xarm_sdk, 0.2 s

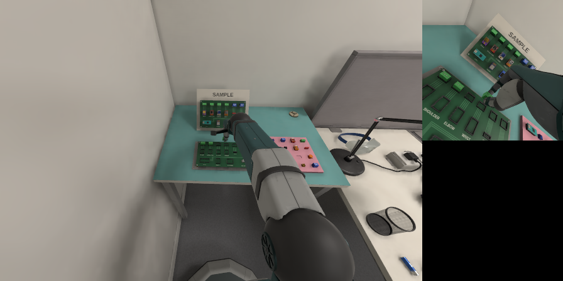R 72 721 68, -6 4 -100, 13 99 3, 1, tips 15 35 125, 16 58 126, 7 44 65. Base. Head 83 49. Camera -53 250 605, 8 65 -76, 99 -11 0
arm.set_servo_cartesian([72.1, 721.0, 67.8, 178.3, -3.8, 172.7])
arm.set_gripper_position(6)
arm.move_thumb(15.1, 35.1, 124.6)
arm.move_index(15.7, 57.5, 126.2)
arm.move_middle(6.6, 44.0, 65.3)
base.move(0.0, 0.0, 0.0)
head.move(83.4, 49.3)

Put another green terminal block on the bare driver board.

arm.set_servo_cartesian([72.8, 721.0, 67.8, 178.3, -3.8, 172.7])
arm.set_gripper_position(0)
arm.move_thumb(16.1, 43.1, 122.5)
arm.move_index(16.8, 49.6, 123.8)
arm.move_middle(6.5, 44.0, 65.1)
base.move(-22.9, 0.0, 0.0)
head.move(83.5, 49.4)
